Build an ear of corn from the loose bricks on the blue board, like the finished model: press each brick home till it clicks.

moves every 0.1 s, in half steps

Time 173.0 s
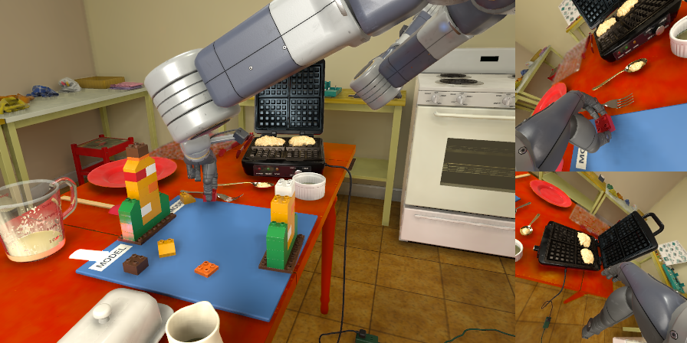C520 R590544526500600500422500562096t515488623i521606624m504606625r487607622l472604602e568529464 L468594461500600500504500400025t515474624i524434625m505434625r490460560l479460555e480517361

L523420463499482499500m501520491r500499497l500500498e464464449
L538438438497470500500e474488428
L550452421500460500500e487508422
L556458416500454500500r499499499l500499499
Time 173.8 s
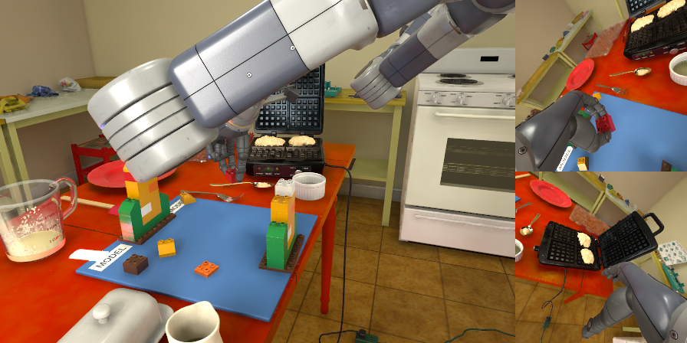C520 R590544526500600500422500562096t515488623i521606624m504606625r487607622l472604602e568529464 L488569431500600501557501418025t515474624i525435625m507433625r490458557l478459552e477520334

L559462413497450500500e517528487
L557462412497452500500e517526498
L557466414497454500500t506458480r500499500e510516510
L554470420497456500500e510518523
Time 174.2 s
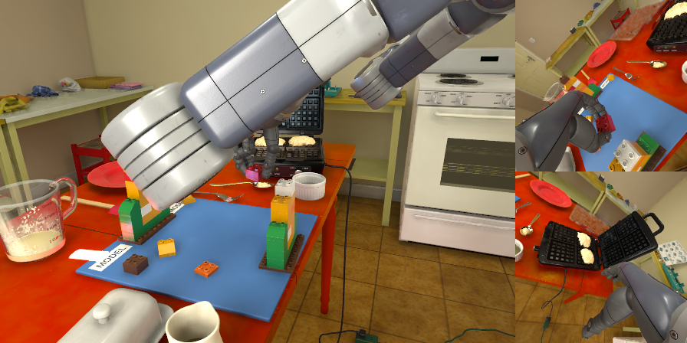C520 R590544526500600500422500562096t515488623i521606624m504606625r487607622l472604602e568529464 L499561415500600501580501440025t515474624i525435625m507433625r490458556l478458551e480525332

L547482430497460500500e519528523
L539506442496466498500e525534515
L528522460496474498500
L516528479497482500500
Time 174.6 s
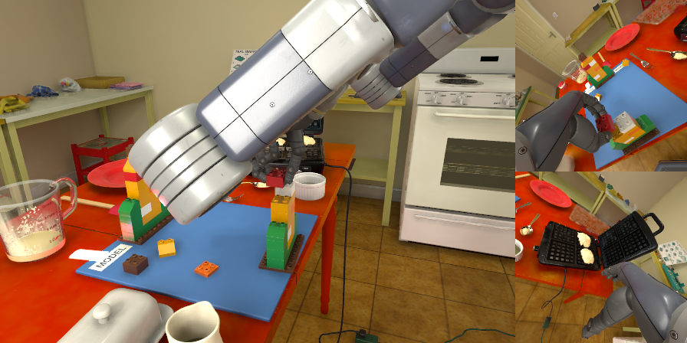C520 R590544526500600500422500562096t515488623i521606624m504606625r487607622l472604602e568529464 L508560401500600501594500466025t515474624i525434625m507433625r490457556l478458551e484530335

L507526490497490500500
L502516496497494500500
L500506497500498500500
hold
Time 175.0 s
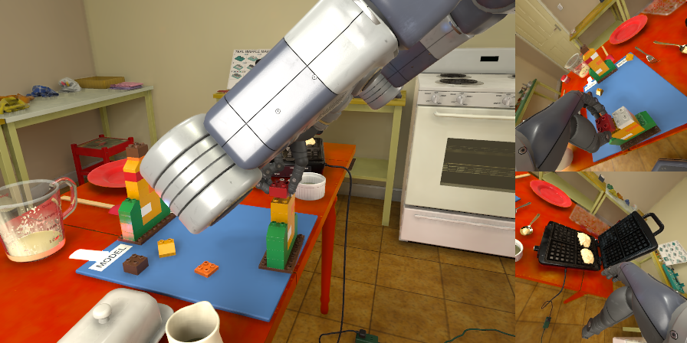C520 R589544526500600500422500562096t515488623i521606624m504606625r487607622l472604602e568529464 L509564400500600500596500472025t515474624i525434625m507433625r490457556l478458551e486532335

hold
hold
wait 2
L503504503500498500500
L505508509500496500500
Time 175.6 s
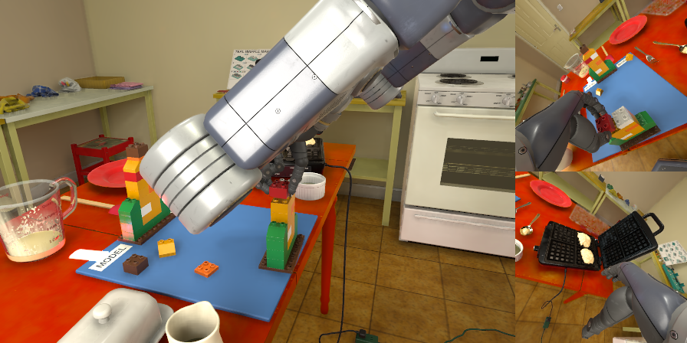C520 R589544526500600500422500562096t515488623i521606624m504606625r487607622l472604602e568529464 L509564400500600500596500472025t515474624i525434625m507433625r490457556l478458551e486533335

L505512506
L503512500t507458480
L500514497
L500514497
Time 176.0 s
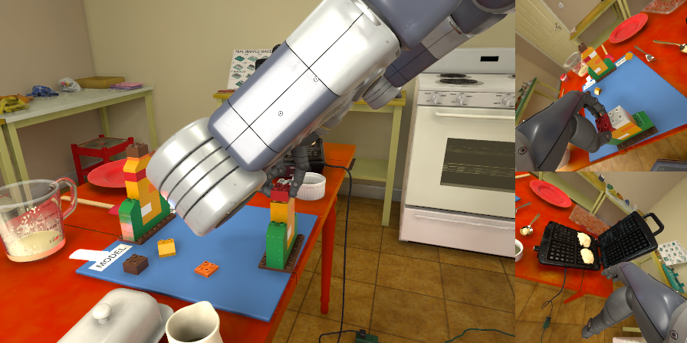C520 R590544526500600500422500562096t515488623i521606624m504606625r487607622l472604602e568529464 L509566401500600500596500473025t516474624i525435625m507434625r490457556l478458551e487534335

L501522499
L501528499
Lt504458480i496522492
hold
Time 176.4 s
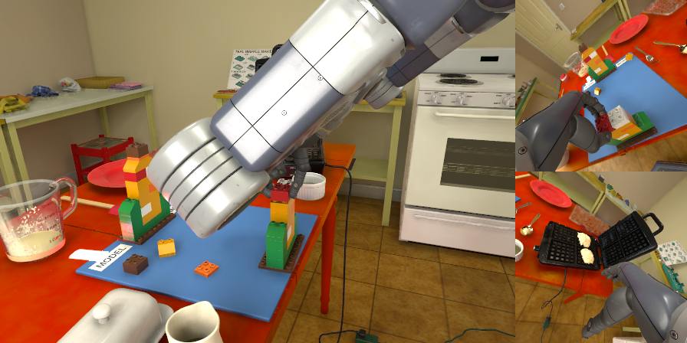C520 R590544525500600500422499562096t515488623i521606624m504606625r487607622l472604602e568529464 L509567401499600501596501473025t516474624i525435625m507434624r490457556l478458551e487534335

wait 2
L502526496
hold
L502520496
L500504497
L500490497e494496511
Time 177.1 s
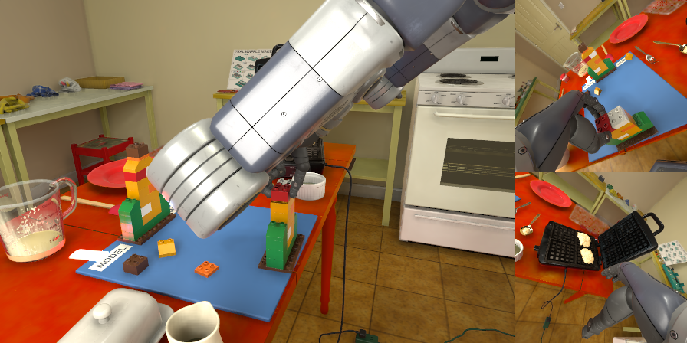C520 R590544526500600500422500562096t515488623i521606624m504606625r487607622l472604602e568529464 L509566401500600500596500473025t516474624i524435625m507434624r490457556l478458551e487534335

L500488497500502500500
L500490497
L500498497500502500500
L501504499
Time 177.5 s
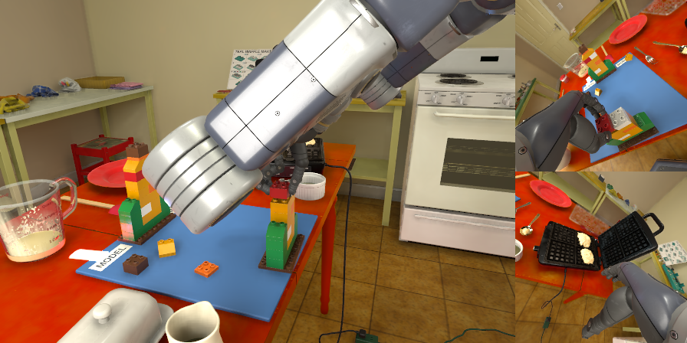C520 R589544526500600500422500562096t515488623i521606624m504606625r487607622l472604602e568529464 L509565401500600500596500472025t516474624i524434625m507434625r490457556l478458551e486533336

L501508499
L501510499
L500512497
L502514496
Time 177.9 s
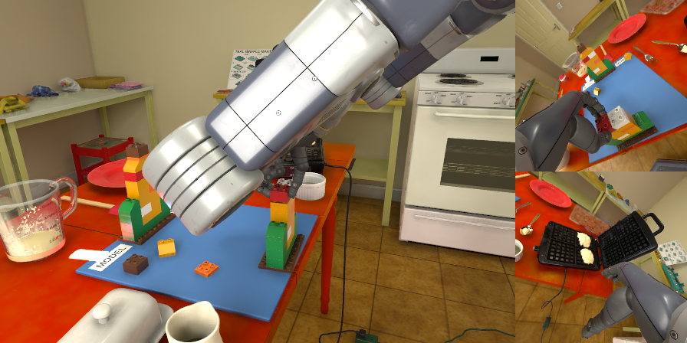C520 R590544526500600500422500562096t515488623i521606624m504606625r487607622l472604602e568529464 L509567401500600500596500472025t516474624i524434625m507434624r490457556l478458551e486533335

L502518496
L502520496
hold
hold
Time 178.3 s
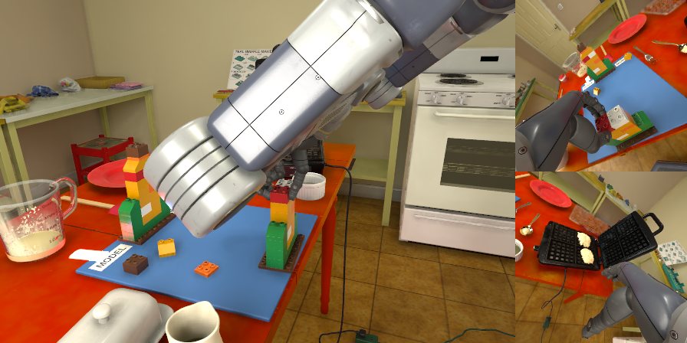C520 R590544526500600500422500562096t515488623i521606624m504606625r487607622l472604602e568529464 L509567401500600501596501472025t516474624i524434625m507434624r490457556l478458551e487533334

L500510497t503462485i497520493m498518493
L500502497497498500500t501482495i498509498m499508498
L500498497t500501500i500499500m501500500
L500498497t500501500i500498500m501498500
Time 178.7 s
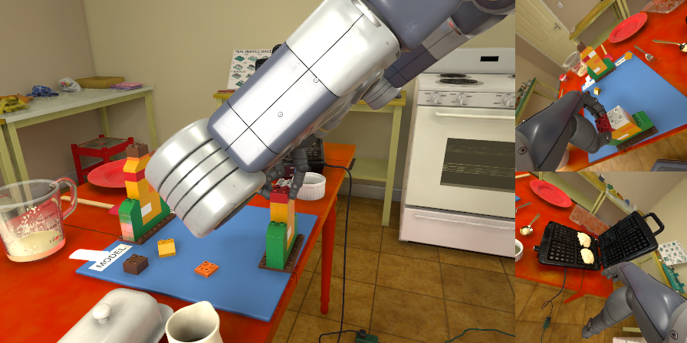C520 R589544526500600500422500562096t515488623i521606624m504606625r487607622l472604602e568529464 L509567401500600500596500473028t516476624i524434625m507433625r490457556l478458551e487534335

L503496497t500502500i500497500m500497500
L503490497t500502500i500496500m500496500
L501478499t500508500i500492500m500492500r500502502l500501501e490488510
L497470500t500506500r500501504l500501503e452440534
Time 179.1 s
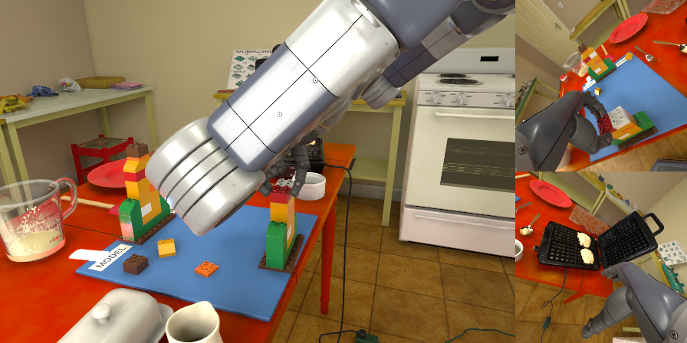C520 R590544526500600500422500562096t515488623i521606624m504606625r487607622l472604602e568529464 L509565401500600500596500473037t516480624i524428625m507428625r490458557l478459551e486533336

L472470502500494500500m499497500r500501503l500501503e432412527
L439476505500490500500t499500500i499499500r500501506l501501506e452432493
L415504508500482500500m499500500e479470462
L403534508501476499500r500501504l501501504e497492456
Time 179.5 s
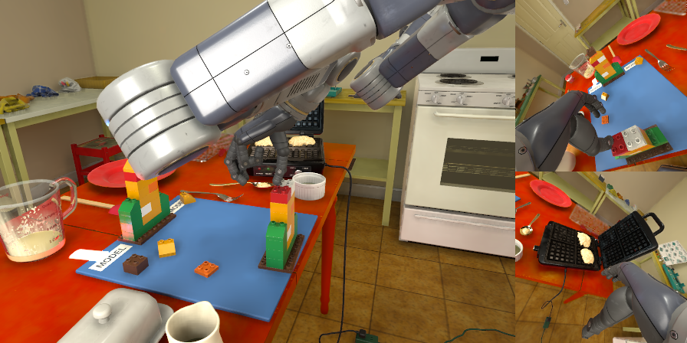C520 R589544526500600500422500562096t515488623i521606624m504606625r487607622l472604602e568529464 L497561403500600500598500480044t515483624i524424625m506424625r490460563l479460557e476520336

L399548509501472499500r500500502e503500465
L399550509501470501500r500500502e504504480
L398550510501470501500e505506493
L399550512500470500500e504508504
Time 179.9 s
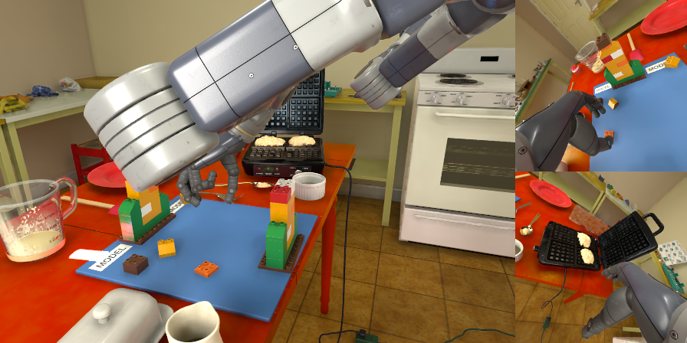C520 R589544526500600500422500562096t515488623i521606624m504606625r487607622l472604602e568529464 L478571405500600500600500499044t515483624i523424625m506424625r490460565l479461559e477520331

L405550509500472500500
L412548508501474501500
L432548506500476503500
L453550505500480503500
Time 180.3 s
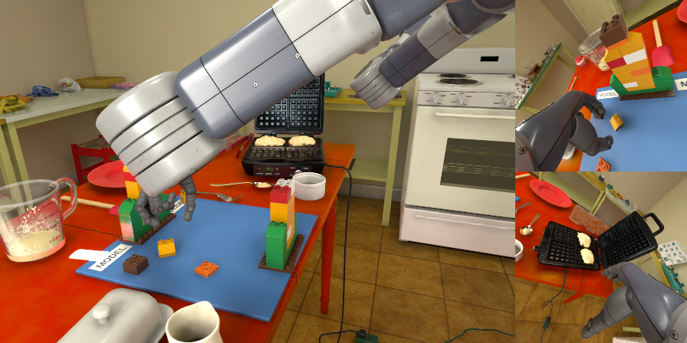C520 R589544526500600500422500562096t515488623i521606624m504606625r487607622l472604602e568529464 L456583407501600500598499522044t515483624i523424625m506424625r490460566l479461559e478522335

L476544503501486501500
L490534501501492501500
L497520500501494501500
L500510497
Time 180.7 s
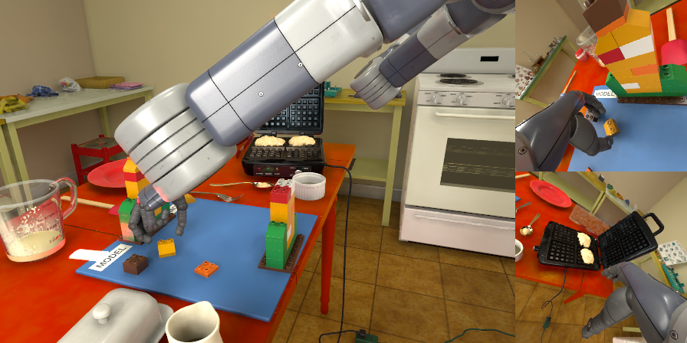C520 R590544526500600500422500562096t515488623i521606624m504606625r487607622l472604602e568529464 L452591408500600500595500530044t515483624i523424625m506424625r490460566l479461559e480525338

hold
hold
hold
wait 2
L503514500
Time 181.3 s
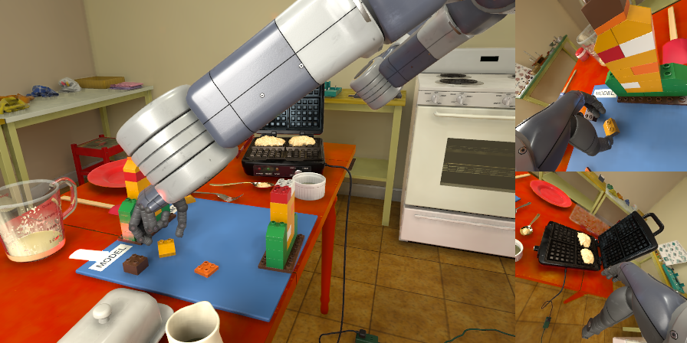C520 R589544526500600500422500562096t515488623i521606624m504606625r487607622l472604602e568529464 L452591408500600500595500530044t515483624i523424625m506424625r490460566l479461559e481526338

L506528500
L504530499
L501522499
L501512499
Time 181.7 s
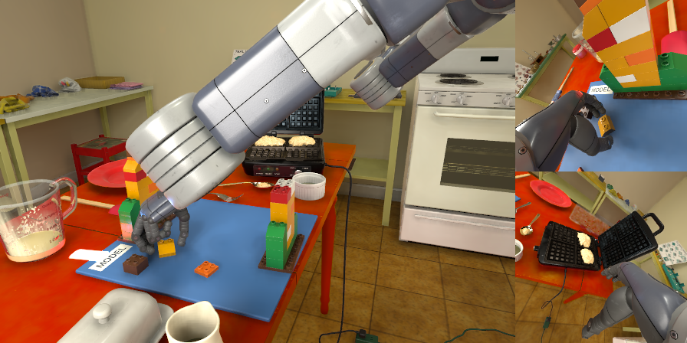C520 R589544526500600500422500562096t515488623i521606624m504606625r487607622l472604602e568529464 L453597408500600500595500530044t515483624i523424625m506424625r490460566l479461559e482528339

hold
hold
Lt500496500i500504500m500504500
Lt500495500i500505500
Li500505500m500504500
